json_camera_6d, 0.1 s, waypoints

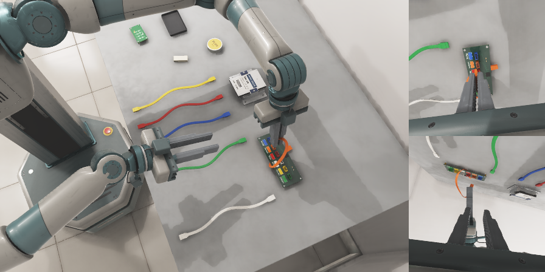R 15 17 819, 88 -20 43, -40 -78 47, 28. L 206 14 908, 10 60 80, 92 -35 15, 5. Camera 1717, -1 -39 -92
{"right": {"position": [0.015, 0.017, 0.819], "rotation": [-0.241, 0.588, 0.772, -0.402, -0.785, 0.472], "gripper": 0.028}, "left": {"position": [0.206, 0.014, 0.908], "rotation": [-0.374, -0.720, 0.584, 0.922, -0.355, 0.153], "gripper": 0.005}}

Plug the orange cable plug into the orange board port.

{"right": {"position": [0.016, 0.017, 0.820], "rotation": [-0.249, 0.586, 0.771, -0.398, -0.788, 0.470], "gripper": 0.028}, "left": {"position": [0.208, 0.018, 0.917], "rotation": [-0.371, -0.724, 0.582, 0.922, -0.361, 0.139], "gripper": 0.000}}
